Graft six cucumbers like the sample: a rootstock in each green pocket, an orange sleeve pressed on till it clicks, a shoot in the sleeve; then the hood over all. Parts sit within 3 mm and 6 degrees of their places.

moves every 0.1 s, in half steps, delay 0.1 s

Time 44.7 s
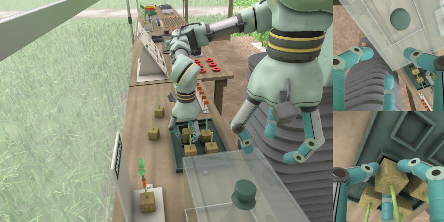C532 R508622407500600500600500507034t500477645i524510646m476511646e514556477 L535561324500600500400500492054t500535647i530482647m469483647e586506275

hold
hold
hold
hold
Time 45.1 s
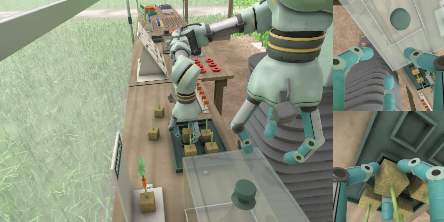C532 R508622407500600500600500507035t500477645i524510646m476511646e514556477 L535561324500600500400500492054t500535647i530482647m469483647e586506275

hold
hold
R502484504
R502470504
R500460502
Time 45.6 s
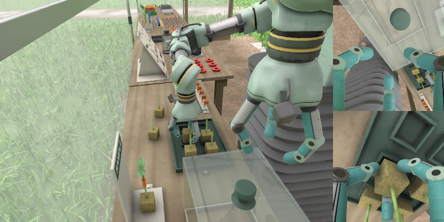C532 R508622407500600500600500507035t500477645i524510646m476511646e514556477 L535561324500600500400500492054t500535647i530482647m469483647e586506275

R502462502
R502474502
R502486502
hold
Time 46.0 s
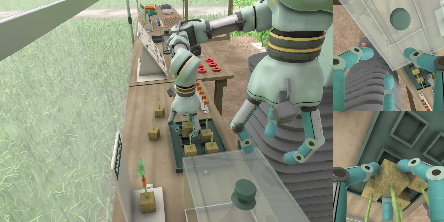C532 R507616407500600500600500507035t500477645i524510646m476511646e513552477 L535560324500600500400500492054t500535647i530482647m469483647e586506275

hold
R502502496
R503506492
R503508492500502500500
R502506496
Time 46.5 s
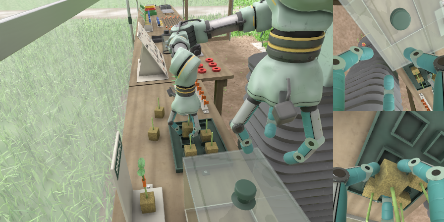C532 R507616406500600500600500507035t500477645i524510646m476511646e513552476 L535560324500600500400500492054t500535647i530482647m469483647e586506275

R502510500
R502514502
R502518502
R502518502
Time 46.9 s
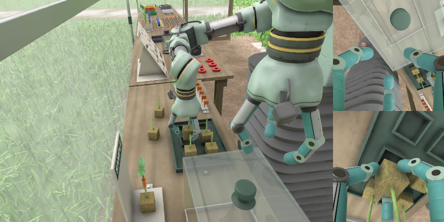C532 R507618405500600500600500506035t500477645i524510646m476511646e513554475 L535561324500600500400500492054t500535647i530482647m469483647e586506275

R502516502
R502512502
R502506502
hold
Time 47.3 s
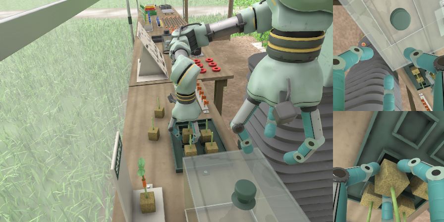C532 R507622406500600500600500506035t500477645i524510646m476511646e513556475 L535561324500600500400500492054t500535647i530482647m469483647e586506275

hold
R502486502m507499498
R502472502e498492500
R502460502
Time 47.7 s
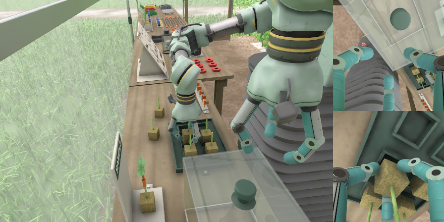C532 R507622406500600500600500506034t500477645i524510646m476511646e513556475 L535560324500600500400500492054t500535647i530482647m469483647e586506275

R502462502
R502472502
hold
hold
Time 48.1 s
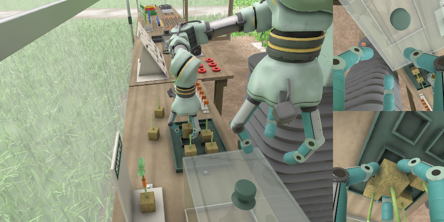C532 R507616406500600500600500506034t500477645i524510646m476511646e513553476 L535560324500600500400500492054t500535647i530482647m469483647e586506275

hold
R490486499
R476474494
R447474488
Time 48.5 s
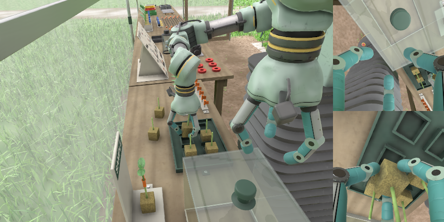C532 R506614405500600500600500506034t500477645i524510646m476511646e513552475 L535561324500600500400500492054t500535647i530482647m469483647e586506275

R421488481
R398508477
R394526475
R419552483498500502500
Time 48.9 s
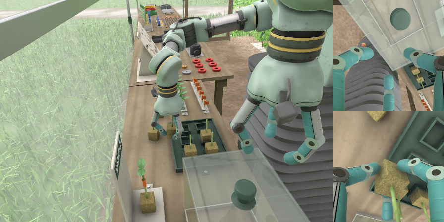C532 R494613402501600500600499506034t500477645i524510646m476511646e512549470 L535560324500600500400500492054t500535647i530482647m469483647e586506275

R453570490
R482568498
R496552500
R502528502
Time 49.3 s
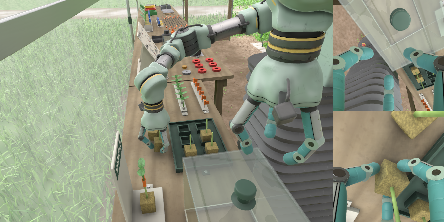C532 R482624399501600500600499506034t500477645i524510646m476511646e513554462 L535561324500600500400500492054t500535647i530482647m469483647e586506275

hold
hold
hold
R502498502i494499499m505499499
Ri498500500m502500500
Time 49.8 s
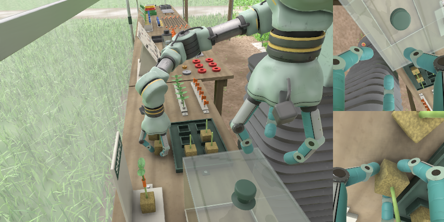C532 R482628399500600500600500506034t500477645i524510646m476511646e513557462 L535560324500600500400500492054t500535647i530482647m469483647e586506275

Rt500499500i501500500m499500500
Rt500498500i502501500m498501500
Rt500496500i503502500m497502500
Rt500495500i504503500m497503500
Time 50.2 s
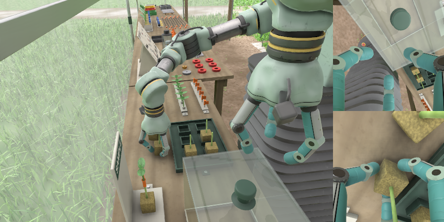C532 R482628399500600500600500506037t500476645i525510646m475511646e513557462 L535561324500600500400500492054t500535647i530482647m469483647e586506275

Rt500493501i504505500m496504500
Rt500493501i503505500m497504500
Rm498504500
Rt500497501
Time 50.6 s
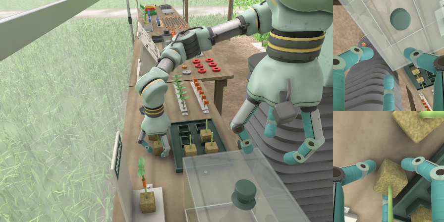C532 R482628399500600500600500506047t500470645i529514646m471514646e513557462 L535561324500600500400500492054t500535647i530482647m469483647e586506275

Rt500498501
Ri501501501
hold
Ri500501500
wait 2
R504490502500498500500
R504482502500496500500
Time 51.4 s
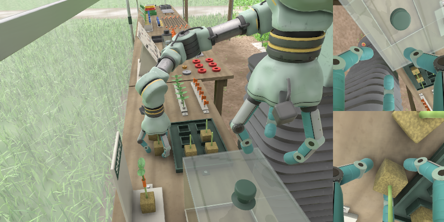C532 R482628399500600500600500506054t500465647i530517646m470517646e513557462 L535561324500600500400500492054t500535647i530482647m469483647e586506275

R504474502
R504474502
R504482502
hold
